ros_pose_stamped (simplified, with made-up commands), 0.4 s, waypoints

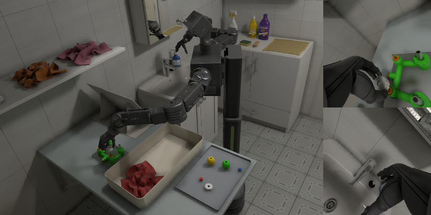R 273 -536 207, 0 0 -100, 90 -43 0, 81, tips 13 -10 103, 18 89 104, 3 90 105, -11 90 102, -24 88 86. L 542 498 113, 0 -1 -100, -95 -33 0, 31, tips 14 -17 104, 20 -60 105, 5 -61 105, -9 -36 47, -18 -35 43. Base. Camera -35 1464 1038, 22 -80 -55, -98 -18 -11
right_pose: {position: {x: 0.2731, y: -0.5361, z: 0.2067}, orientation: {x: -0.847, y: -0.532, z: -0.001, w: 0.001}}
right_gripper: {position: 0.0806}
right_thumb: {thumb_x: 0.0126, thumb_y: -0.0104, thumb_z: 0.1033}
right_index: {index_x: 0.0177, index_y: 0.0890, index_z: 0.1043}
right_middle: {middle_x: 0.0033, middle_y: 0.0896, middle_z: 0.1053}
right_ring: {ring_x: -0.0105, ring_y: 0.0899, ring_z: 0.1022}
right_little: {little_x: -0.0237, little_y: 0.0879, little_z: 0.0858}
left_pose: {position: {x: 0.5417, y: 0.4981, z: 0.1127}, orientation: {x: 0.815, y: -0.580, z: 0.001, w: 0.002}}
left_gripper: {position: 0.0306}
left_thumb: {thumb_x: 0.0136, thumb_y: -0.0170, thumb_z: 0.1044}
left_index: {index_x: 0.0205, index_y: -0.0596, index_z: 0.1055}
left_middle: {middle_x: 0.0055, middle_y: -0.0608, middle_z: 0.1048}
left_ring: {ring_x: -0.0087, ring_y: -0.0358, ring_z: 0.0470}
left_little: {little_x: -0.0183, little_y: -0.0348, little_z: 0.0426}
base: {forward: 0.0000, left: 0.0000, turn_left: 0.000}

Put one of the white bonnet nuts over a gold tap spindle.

right_pose: {position: {x: 0.2736, y: -0.5358, z: 0.2067}, orientation: {x: -0.847, y: -0.532, z: -0.001, w: 0.001}}
right_thumb: {thumb_x: 0.0125, thumb_y: -0.0103, thumb_z: 0.1033}
left_pose: {position: {x: 0.5407, y: 0.5011, z: 0.1081}, orientation: {x: 0.700, y: -0.714, z: 0.003, w: -0.001}}
left_gripper: {position: 0.0161}
left_thumb: {thumb_x: 0.0149, thumb_y: -0.0282, thumb_z: 0.1023}
left_index: {index_x: 0.0188, index_y: -0.0535, index_z: 0.1043}
left_middle: {middle_x: 0.0054, middle_y: -0.0559, middle_z: 0.1032}
left_ring: {ring_x: -0.0081, ring_y: -0.0344, ring_z: 0.0474}
left_little: {little_x: -0.0180, little_y: -0.0348, little_z: 0.0425}
base: {forward: 0.0005, left: 0.0000, turn_left: -0.001}
